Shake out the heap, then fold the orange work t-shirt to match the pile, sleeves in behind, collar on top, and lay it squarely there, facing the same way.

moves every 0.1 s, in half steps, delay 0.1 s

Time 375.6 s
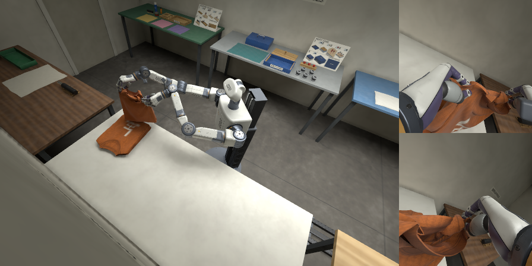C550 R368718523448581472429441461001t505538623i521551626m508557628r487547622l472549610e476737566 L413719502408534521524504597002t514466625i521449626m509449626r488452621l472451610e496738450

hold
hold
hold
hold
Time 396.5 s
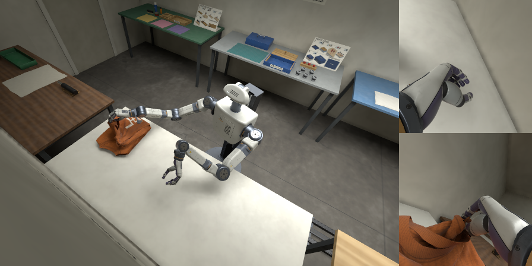C550 R354754477422556472447417481000t505539623i521551626m509557629r487547622l472549610e465787534 L468752364424547455437463568024t515473624i521434625m504433625r488433622l472431609e552768389

R497500585500510500500 B500500525
R497500586500510500500 B500500525
R498500584500510500500 B500500524
R496500583500512500500 B500500523
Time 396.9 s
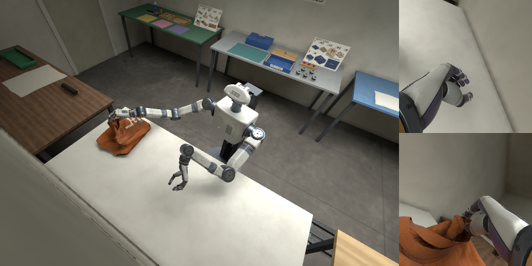C550 R354754477422556471448417481000t505539623i521551626m509557629r487547622l472549610e464787535 L478752356428547450432463563024t515473624i521434625m504433625r488433622l472431609e560768386

R496500582500512500500 B500500523
R496498578500510500500 B500500523
R496500579500510500500 B500500523
R496500575500510500500 B500500522
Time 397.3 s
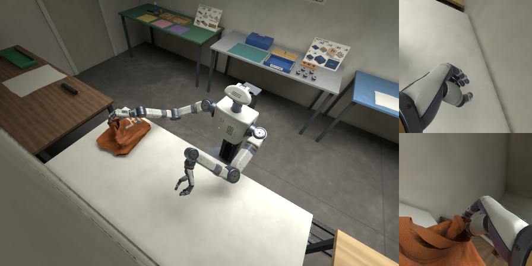C550 R354754476422556472447417481000t505539623i521551626m509557629r487547622l472549610e463788536 L488753348431547445428463558024t515473624i521434625m504433625r488433622l472431609e568768385

R497500574500508500500 B500500521
R497500572500508500500 B500500520
R496498572500508500500 B500500520
R497500568500508500500 B500500520
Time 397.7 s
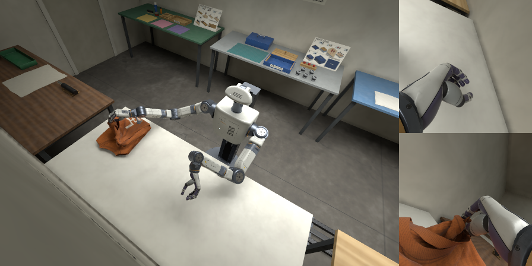C550 R354754476422556471448417481000t505539623i521551626m509557629r487547622l472549610e463788536 L497753343435547441424463553024t515473624i521434625m504433625r488433622l472431609e575768384

R497500562500508500500 B500500519
R497500561500508500500 B500500518
R498500560500508500500 B500500517
R498500557500508500500 B500500516
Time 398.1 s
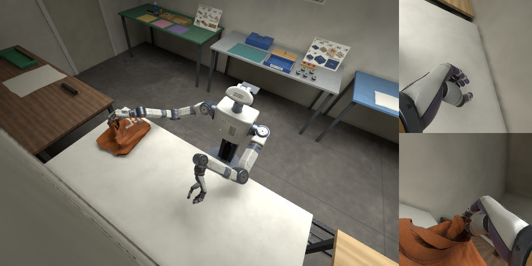C550 R354754476422556471448417481000t505539623i521551626m509557629r487547622l472549610e463788536 L506753338438547437421463549024t515473624i521434625m504433625r488433622l472431609e581768383

R497500553502508499500 B500500515
R497500550502506499500e510496530 B500500514
R497498547500506500500e508496528 B500500514
R498500546500506500500 B500500513
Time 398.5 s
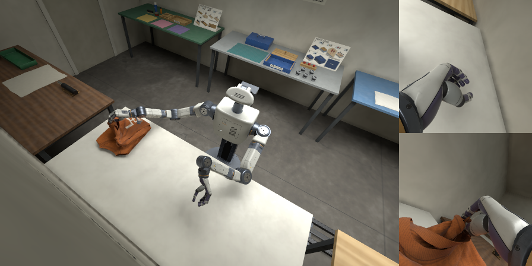C550 R354754476422556472447417480000t505539623i521551626m509557629r487547622l472549610e463788535 L513753334441547434419463546024t515473624i521434625m504433625r488433622l472431609e586768383

R497500542500506500500 B500500512
R497500539500504500500 B500500511
R498500533500504500500 B500500510
R499500531500504500500 B500500508
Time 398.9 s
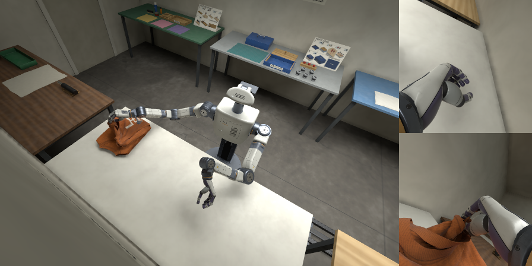C550 R354754476422556471447417480000t505539623i521551626m509557629r487547622l472549610e463788535 L519753332444547432418463543024t515473624i521434625m504433625r488433622l472431609e591768383

R499500528500504500500 B500500508
R497500524 B500500507
R499500519500502500500 B500500506
R500500516500502500500 B500500504
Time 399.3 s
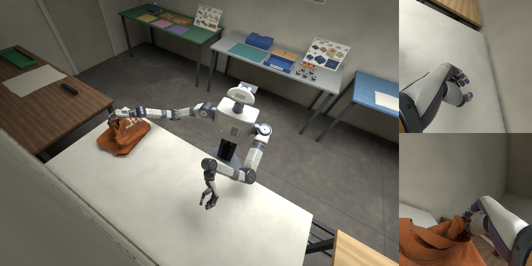C550 R354754476422556471448417480000t505539623i521551626m509557629r487547622l472549610e464788534 L523753330445547431417463541024t515473624i521434625m504433625r488433622l472431609e593768383

R500500513500502500500 B500500503
R498500510500502500500 B500500503
R498500505
R499500503
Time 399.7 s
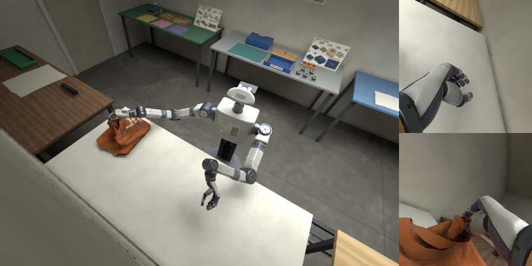C550 R354754476422556472447417480000t505539623i521551626m509557629r487547622l472549610e464788534 L525753330446547431416463540024t515473624i521434625m504433625r488433622l472431609e595768383

hold
hold
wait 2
E498498
E481491
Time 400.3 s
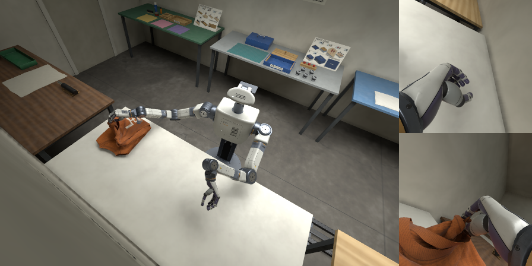C550 R354754476422556472447417481000t505539623i521551626m509557629r487547622l472549610e464788534 L525753330446547431416463540024t515473624i521434625m504433625r488433622l472431609e595768383

E452479
E417465
E388453
E370445
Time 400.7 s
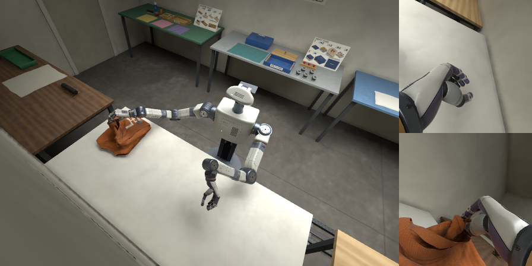C550 R354754476422556472447417480000t505539623i521551626m509557629r487547622l472549610e464788534 L525753330446547431416463540024t515473624i521434625m504433625r488433622l472431609e595768383

E367444
E380449
E407461
E443476
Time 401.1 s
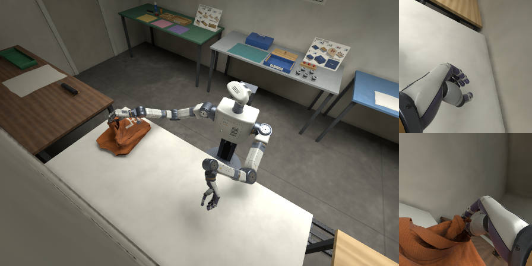C550 R354754476422556472447417481000t505539623i521551626m509557629r487547622l472549610e464788534 L525753330446547431416463540024t515473624i521434625m504433625r488433622l472431609e595768383

hold
hold
hold
hold
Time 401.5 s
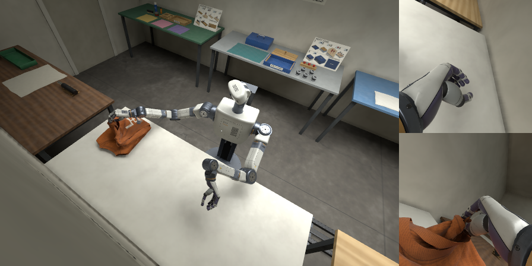C550 R354754476422556472447417481000t505539623i521551626m509557629r487547622l472549610e464788534 L525753330446547431416463540024t515473624i521434625m504433625r488433622l472431609e595768383

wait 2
R494500497503500494500
R487502492506500491500
R482502486510502488500
R480506486511502484500
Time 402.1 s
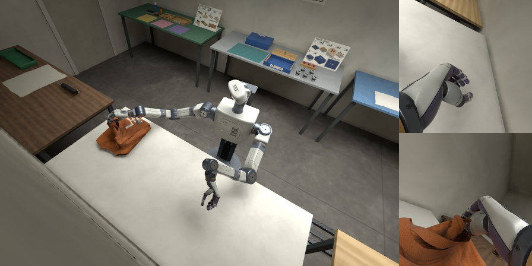C550 R352754475424560473444420478000t505539623i521551626m509557629r487547622l472549610e462786534 L525753330446547431416463540024t515473624i521434625m504433625r488433622l472431609e595768383

R480506486514502482500
R478508486514502480500
R477510483514502478500
R477512483514502478500
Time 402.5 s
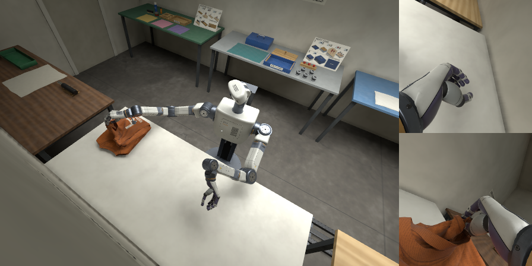C550 R348756472432571480435429472000t505539623i521551626m509557629r487547622l472549610e457777534 L525752330446547430416463540024t515473624i521434625m504433625r488433622l472431609e595768383

R477514483517502477500
R477516483517502477500
R476518487518500479500
R478520488518498481500
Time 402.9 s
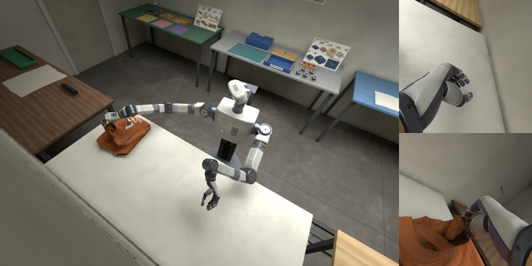C550 R344760469444582490425444466000t505539623i521551626m509557628r487547622l472549610e451764532 L525753330446547430416463540024t515473624i521434625m504433625r488433622l472431609e595768383

R478522488520498481500
R480524486520498481500
R482526486517498483500
R484528487517498485500
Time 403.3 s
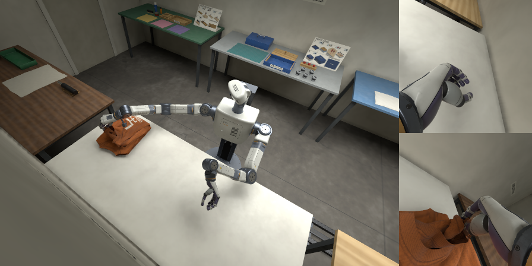C550 R341765467454589500419459459000t505539623i521551625m508557628r487547622l472549610e447759522 L524753330446547430416463540024t515473624i521434625m504433625r488433622l472431609e595768383

R484528489515498485500
R486526489515498486500
R489522492512500488500
R491518492512500492500
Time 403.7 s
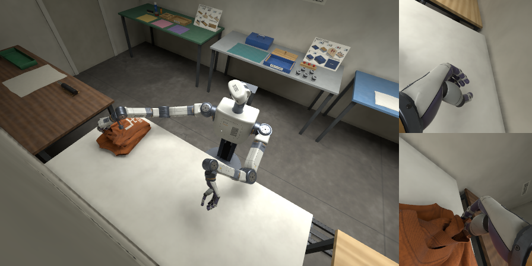C550 R338770466463593509416471454000t505539623i521551625m508557628r487547622l472549610e445757510 L525753330446547430416463540024t515473624i521434625m504433625r488433622l472431609e595768383

R495512495507500493500
hold
R500500500500500500500
hold
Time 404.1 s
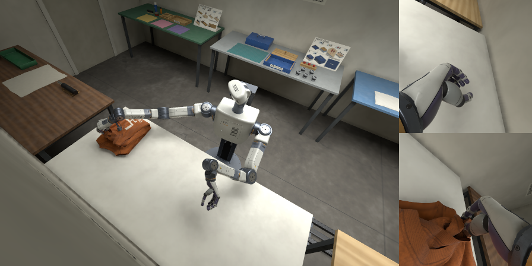C550 R337772465467593513415476453000t505539623i521551625m508557628r487547622l472549610e445755504 L525753330446547431416463540024t515473624i521434625m504433625r488433622l472431609e595768383

hold
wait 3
R502500498
hold
hold
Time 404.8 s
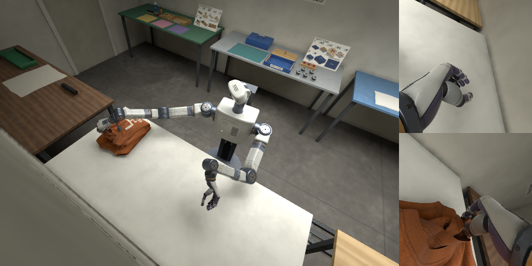C550 R338772465466593513415476453000t505539623i521551625m508557628r487547622l472549610e445755505 L525753330446547431416463540024t515473624i521434625m504433625r488433622l472431609e595768383

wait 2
R496502497502500498500
R493506495
R487510492505500497500
R486512489505500497500
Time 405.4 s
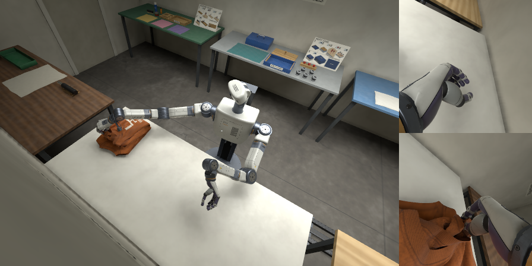C550 R337772464467593513415477453000t505539623i521551625m508557628r487547622l472549610e445754503 L525752330446547430416463540024t515473624i521434625m504433625r488433622l472431609e595768383

R486512487505500495500
R486510489507500497500
R487510492507502497500
R489508492
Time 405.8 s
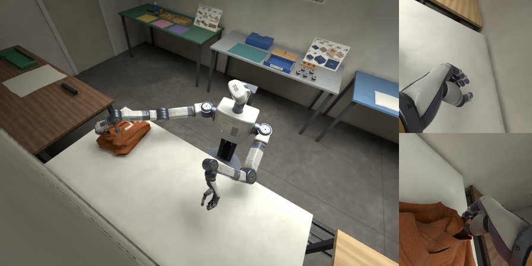C550 R334775463470594517414481452000t505539623i521551625m508557628r487547622l472549610e445748495 L525753330446547430416463540024t515473624i521434625m504433625r488433622l472431609e595768383

R495504493502500498500
hold
hold
hold
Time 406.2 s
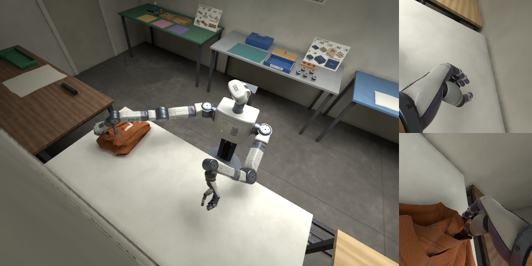C550 R333776461471594519414483452000t504539623i521550625m508557628r487547622l472549610e445741489 L525753330446547430416463540024t515473624i521434625m504433625r488433622l472431609e595768383

hold
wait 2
R498500500497500504500t514533484i498483491m496483491r500502500l499502500
R496500499495500505500t512514495i499498498m496495495r500508500l497510501
R494500499495500507500t511491501i500517501m498511498r499518501l498519501
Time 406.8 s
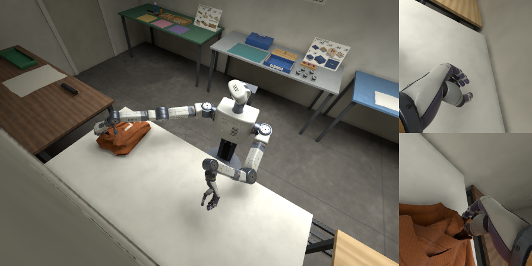C550 R333776461470594518414482452000t504539623i521550625m505557628r487547622l472549609e445742489 L525753330446547431416463540024t515473624i521434625m504433625r488433622l472431609e595768383

R494500499495500507500t511483502i500517501m502512499r499520501l500519500
R496500497495500507500t510481502i500517499m501511497r501517500
R496500497493498507500t504488501m501506499r501511499l501507499
R496500497493498507500t500497500i500503499r500506500l502504499
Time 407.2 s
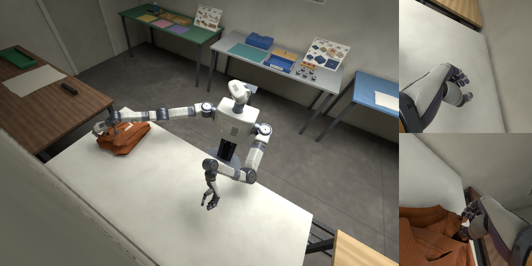C550 R332776461466593515415476453029t515525624i521569626m504570626r487566622l471570610e445748493 L525753330446547431416463540024t515473624i521434625m504433625r488433622l472431609e595768383

R496498499493500507500m500499500
R496498499495500507500m500499500
R494500499495500507500
R494500497495498507500
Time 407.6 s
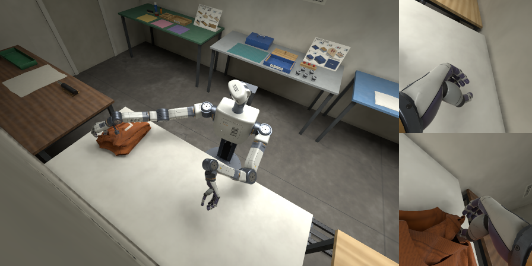C550 R331775460461592511417470453035t515522624i521572625m504571625r487572622l473573609e445752496 L525753330446547431416463540024t515473624i521434625m504433625r488433622l472431609e595768383

R494500497493498507500
R496500497493500507500
R496500499495500505500
R498500500497500504500
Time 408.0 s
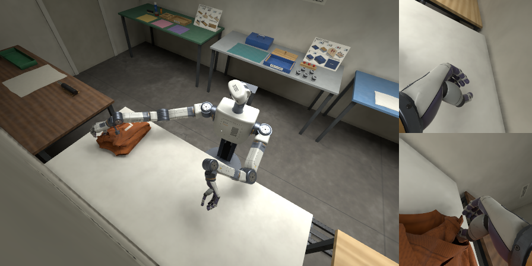C550 R330775460457590506418464454035t515522624i521572625m504571626r487572622l473573609e445754498 L525753330446547431416463540024t515473624i521434625m504433625r488433622l472431609e595768383

hold
hold
hold
hold
R491496496493500507500
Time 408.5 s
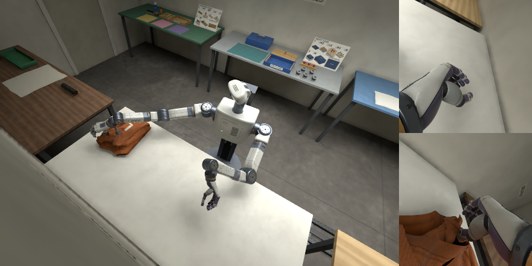C550 R330775460456590505419463455035t515522624i521572625m504571626r487572622l473573609e445755499 L525753330446547431416463540024t515473624i521434625m504433625r488433622l472431609e595768383

R483490493487500514500
R483486493483500517500
R489478494483498515500
R494466499486500512500
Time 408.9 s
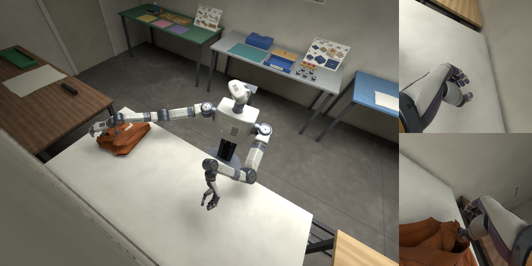C550 R327773458449586497423452458035t515522624i521572625m504571626r487572622l473573609e445756499 L525753330446547431416463540024t515473624i521434625m504433625r488433622l472431609e595768383

R500456502489502504500
R506450503492502500500
R509448504493502497500
R513452507495504495500
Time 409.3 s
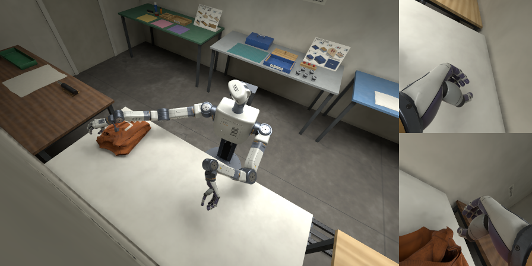C550 R327764458446584492424447462035t515522624i521572625m504571626r487572622l473573609e445756501 L525753330446547431416463540024t515473624i521434625m504433625r488433622l472431609e595768383

R517456505498506489500
R524462504500506488500
R530464502500506488500
R538468503500506488500
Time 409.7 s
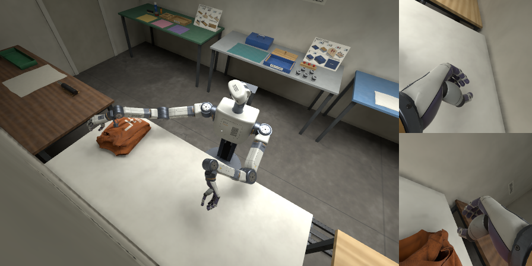C550 R331756459452587492419452466035t515522624i521572625m504571626r487572622l473573609e445753502 L525753330446547431416463540024t515473624i521434625m504433625r488433622l472431609e595768383

R544472502500506488500
R548474503500506488500
R550478503502506488500
R553482502502504488500e501500529
